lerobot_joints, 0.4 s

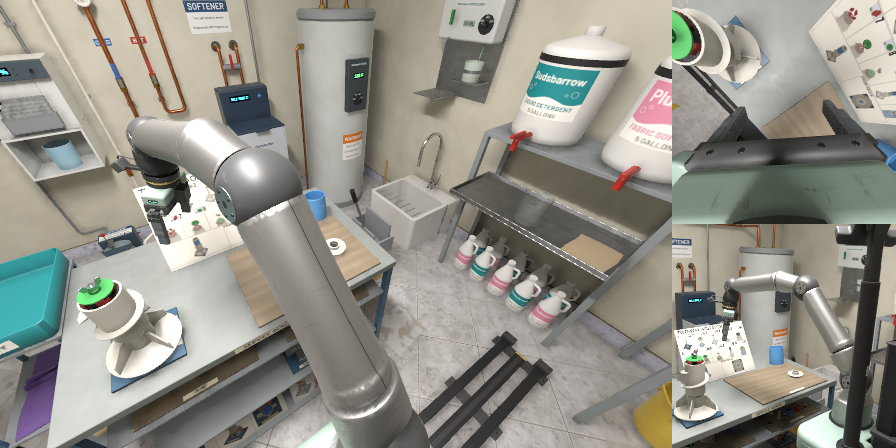R joints -7 34 11 67 0 71 137, 649 168 309, 10 14 -99, 85 -52 1, 110. Torso joints 535. Base. Camera 4 104 736, 64 -41 -65, -54 -84 0
{"j1.pos": -6.9, "j2.pos": 34.0, "j3.pos": 10.6, "j4.pos": 67.3, "j5.pos": 0.3, "j6.pos": 71.5, "j7.pos": 136.8, "grip.pos": 100, "t1.pos": 535.1, "forward.pos": 0.0, "left.pos": 0.0, "turn_left.pos": 0.0}

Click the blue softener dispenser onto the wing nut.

{"j1.pos": 0.4, "j2.pos": 34.8, "j3.pos": 6.9, "j4.pos": 69.7, "j5.pos": 5.0, "j6.pos": 63.7, "j7.pos": 138.6, "grip.pos": 100, "t1.pos": 535.0, "forward.pos": 0.0, "left.pos": 0.0, "turn_left.pos": 0.0}
